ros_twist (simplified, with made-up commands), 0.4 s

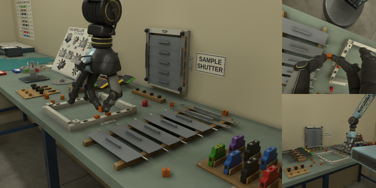R 497 -20 947, -2 6 -100, -45 89 6, 8, tips 0 -17 175, 30 101 174, 0 14 177, -30 94 177. Camera 214 -790 1225, 46 84 -29, 88 -48 0

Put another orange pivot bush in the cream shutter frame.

twist: {linear: {x: -0.060, y: 0.155, z: -0.044}, angular: {x: 0.00, y: 0.00, z: -0.57}}
gripper: {position: 0.000}
thumb: {thumb_x: 0.000, thumb_y: 0.000, thumb_z: 0.000}
index: {index_x: 0.000, index_y: 0.000, index_z: 0.000}
middle: {middle_x: 0.000, middle_y: 0.000, middle_z: 0.000}
ring: {ring_x: 0.000, ring_y: 0.000, ring_z: 0.000}
